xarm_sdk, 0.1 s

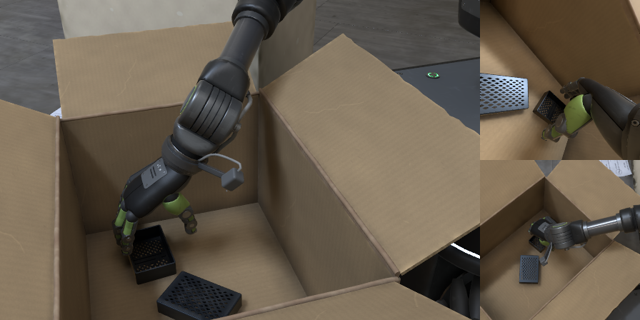R 526 -106 69, -11 -12 -99, 99 -1 -11, 81, tips 16 1 113, 25 98 110, 7 99 114, -11 100 111, -29 95 92. Camera 577 492 584, -24 -80 -55, -96 30 -1
arm.set_servo_cartesian([525.8, -105.5, 69.2, -173.9, 6.8, 90.2])
arm.set_gripper_position(829)
arm.move_thumb(16.5, 0.9, 113.1)
arm.move_index(25.1, 97.9, 110.2)
arm.move_middle(6.5, 99.1, 114.3)
arm.move_ring(-11.4, 99.8, 110.7)
arm.move_little(-29.3, 95.5, 91.9)

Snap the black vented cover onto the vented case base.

arm.set_servo_cartesian([518.0, -87.3, 68.4, -173.9, 5.1, 99.2])
arm.set_gripper_position(832)
arm.move_thumb(16.5, 0.6, 113.1)
arm.move_index(25.0, 98.0, 110.2)
arm.move_middle(6.5, 99.1, 113.8)
arm.move_ring(-11.4, 99.8, 111.0)
